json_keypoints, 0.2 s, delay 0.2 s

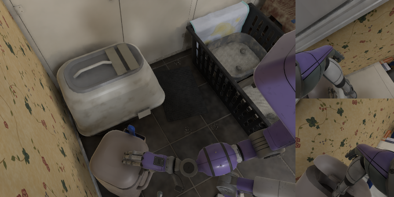R 541 -27 530, 67 7 -74, 73 9 68, 96, tips 15 -13 123, 21 106 124, 4 106 125, -13 107 122. L 466 114 753, 52 -85 9, -85 -51 11, 96, tips 15 12 123, 21 -106 124, 4 -106 125, -13 -107 122. Camera 429 182 1493, 15 -48 -87, -95 -31 1
{"right": {"points": [460.6, -36.1, 618.5, 499.0, -32.3, 490.9, 583.8, -22.2, 569.4], "thumb": [15.0, -12.6, 122.9], "index": [21.1, 105.9, 124.1], "middle": [4.0, 106.4, 125.3], "ring": [-12.5, 106.8, 121.6]}, "left": {"points": [404.3, 216.3, 742.6, 416.7, 84.7, 760.0, 515.9, 143.5, 747.0], "thumb": [15.0, 12.0, 123.1], "index": [21.1, -105.6, 124.2], "middle": [4.0, -106.2, 125.3], "ring": [-12.6, -106.9, 121.5]}}

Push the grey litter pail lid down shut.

{"right": {"points": [450.6, -36.0, 594.3, 494.0, -31.3, 468.3, 575.6, -21.7, 550.2], "thumb": [14.9, -12.0, 123.1], "index": [21.1, 105.6, 124.2], "middle": [3.9, 106.3, 125.3], "ring": [-12.6, 106.7, 121.6]}, "left": {"points": [404.4, 216.2, 742.5, 416.7, 84.6, 759.9, 515.9, 143.4, 746.8]}}
